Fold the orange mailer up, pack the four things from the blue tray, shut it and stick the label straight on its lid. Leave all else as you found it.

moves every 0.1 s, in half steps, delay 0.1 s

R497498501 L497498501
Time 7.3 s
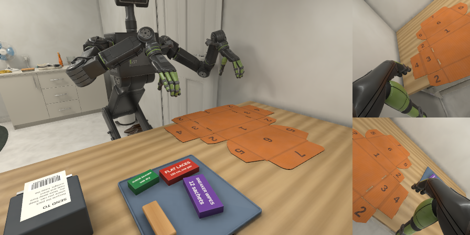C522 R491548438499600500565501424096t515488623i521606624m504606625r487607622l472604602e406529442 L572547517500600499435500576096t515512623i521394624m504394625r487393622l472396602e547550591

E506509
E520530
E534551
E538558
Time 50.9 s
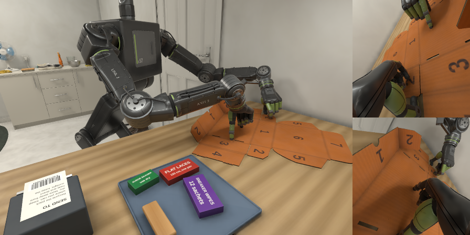C522 R558585420507600497555499584076t515483621i515604624m506544574r490540566l479539560e472548381 L607588460512598486514512598027t516482607i517425608m506456574r490460566l478461560e543546524

Rt498512503
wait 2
L503500492500498500500
L503500488
L503496488
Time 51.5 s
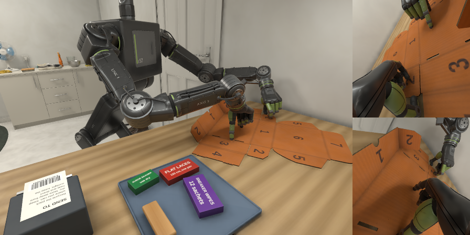C522 R558585420507600496555499584076t515483621i515604624m506544574r490540566l479539560e473548381 L607588460512598486514512598027t517482606i517425608m506456574r490460566l478461560e543546523

L500490491
L503490496
L506496504t500497499
L508500507
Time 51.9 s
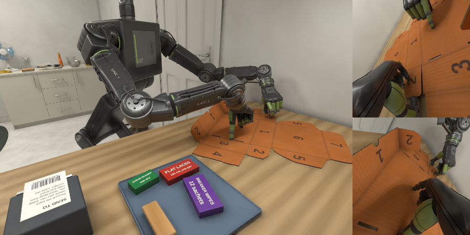C522 R558585420507600496555499584076t515483621i515604624m506544574r490540566l479539560e473548381 L608586460512598486514512598026t517481606i517425608m506456574r490460566l478461560e543545523

L506502508t500499500
L504508505t500501500
L502514499
L498510492
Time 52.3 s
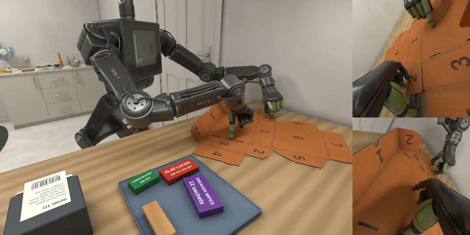C522 R558585420507600496555499584076t515483621i515604624m506544574r490540566l479539560e473548381 L609587461512598486514512598025t517480606i517425608m506456574r490460566l478461560e544545523

L497504488
L495502489t500501501
L496502491
L498498492
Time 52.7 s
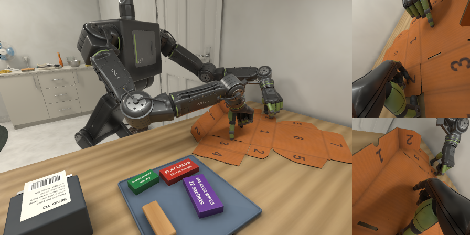C522 R558585420507600496555499584076t515483621i515604624m506544574r490540566l479539560e473548381 L608588459512598486514512598026t516481606i517425608m506456574r490460566l478461560e543545523

L499494494
L499488494
L498480492
L497470488
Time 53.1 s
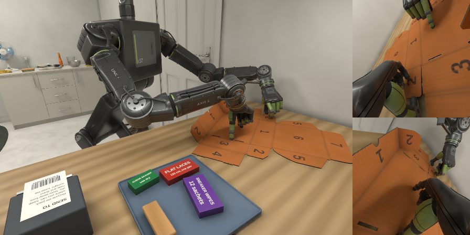C522 R558585420507600496555499584076t515483621i515604624m506544574r490540566l479539560e473548381 L608586459512598486514512598027t515483607i517425608m506456574r490460566l478461560e543545523

L495464485t502498499
L490458476t502498498
Rt498511502 L487456469t502497498
L479458457498498501500t502497498
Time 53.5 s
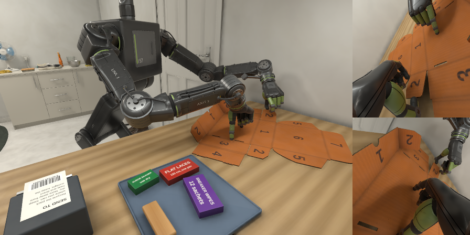C522 R558585420507600496555499584076t515483621i515604624m506544574r490540566l479539560e473548381 L606578457512598486513512598028t515483607i517425608m506456574r490460566l478461560e544544523

L478464451500496500500
L474478442501492502500t502498499
L472490438501488502500
Rt498511503 L473502440498486501500
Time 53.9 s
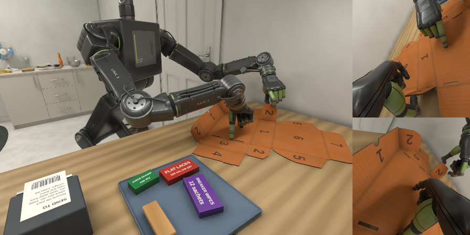C522 R558585420507600496555499584076t515484621i515605624m506544574r490540566l479539560e473548381 L601571446512598487509512599025t517480606i517425608m506456574r490460566l478461560e543545518

L476510441497486499500t501500500
L479526448500488500500
Rt498512503 L483536460500488500500t500501500
Rt498511502 L489542472500488500500t499501501
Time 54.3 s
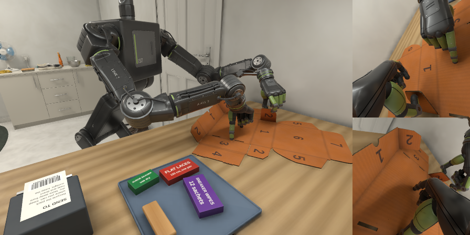C522 R558585420507600497555499584076t515483621i515604624m506544574r490540566l479539560e473548381 L596575435514598488499512599025t518480605i517425608m506456574r490460566l478461560e539549514

Rt498511502 L493544481500488500500
L498544487500490500500t499501501
L500540491500492500500t498501501
Rt498510502 L502524495500494500500
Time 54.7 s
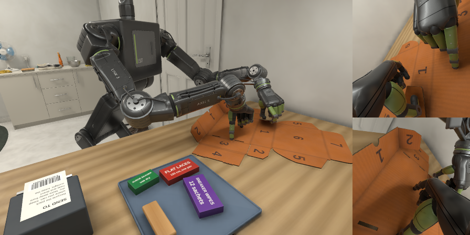C522 R558585420507600496555499584076t515484621i515605624m506544574r490540566l479539560e473548381 L594584431515598489491512599026t517481606i517425608m506456574r490460566l478461560e536552512

L502506499
L504484503
L506464508
L511444514
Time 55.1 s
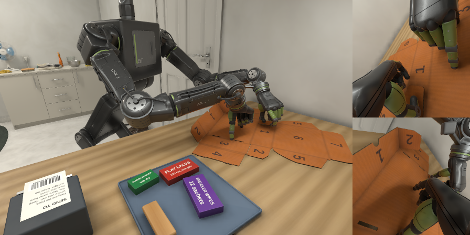C522 R558585420507600496555499584076t515484621i516605624m506544574r490540566l479539560e473548381 L594583431515598490489512599026t516482607i517425608m506456574r490460566l478461560e536552513

L514436520
L514436520
L511446519
Ri502487503 L507468510t501500500
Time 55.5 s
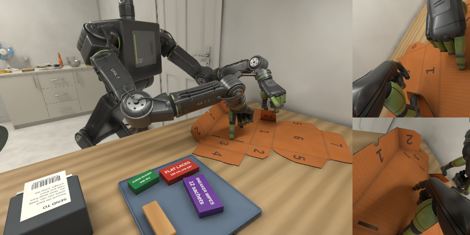C522 R558585420507600496555499584076t515484621i515605624m506544574r490540566l479539560e473548381 L597569435515598489489512599027t516482607i517425608m506456574r490460566l478461560e540548515

Rt498511502
hold
hold
Ri502486504 L504500498
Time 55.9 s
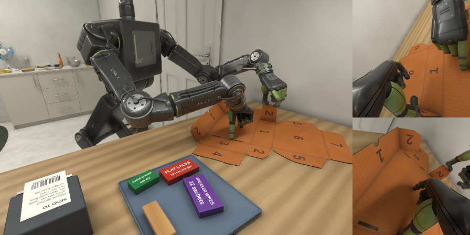C522 R558585420507600496555499584076t515484621i515605624m506544574r490540566l479539560e473548381 L597567436515598489489512599027t516482607i517425608m506456574r490460566l478461560e541547515

hold
Rt498511503
L502502499
hold
